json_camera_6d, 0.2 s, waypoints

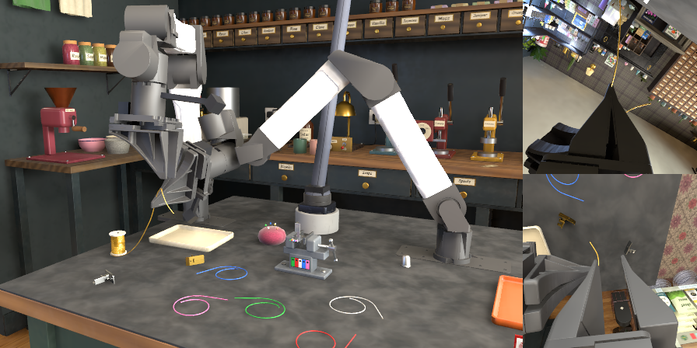R -156 -4 774, -7 100 6, -30 4 -95, 26. L -188 52 829, -62 27 -74, 77 43 -48, 0. Camera 1179, 0 -98 -18
{"right": {"position": [-0.156, -0.004, 0.774], "rotation": [0.951, 0.084, -0.299, -0.303, 0.040, -0.952], "gripper": 0.026}, "left": {"position": [-0.188, 0.052, 0.829], "rotation": [-0.186, 0.863, 0.470, 0.766, 0.426, -0.481], "gripper": 0.000}}

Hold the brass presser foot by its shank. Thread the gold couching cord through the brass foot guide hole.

{"right": {"position": [-0.165, -0.003, 0.777], "rotation": [0.951, 0.035, -0.306, -0.308, 0.047, -0.950], "gripper": 0.026}, "left": {"position": [-0.192, 0.048, 0.829], "rotation": [0.027, 0.939, 0.344, 0.764, 0.203, -0.613], "gripper": 0.000}}
